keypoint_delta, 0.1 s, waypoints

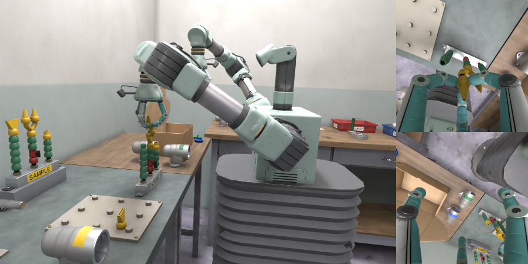R -4 50 1250, 0 100 0, -15 0 -99, 142, tips 0 -82 147, 71 41 147, -71 41 147. L -163 170 937, 0 100 0, -71 0 70, 20, tips 0 21 132, 14 -8 132, -14 -8 132. Base. Camera 384, 1 19 98, 100 -3 0

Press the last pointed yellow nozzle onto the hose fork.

R500500500500500501500501501 L501500498509500490488500511t500494497i492505495m509504495 B500500500
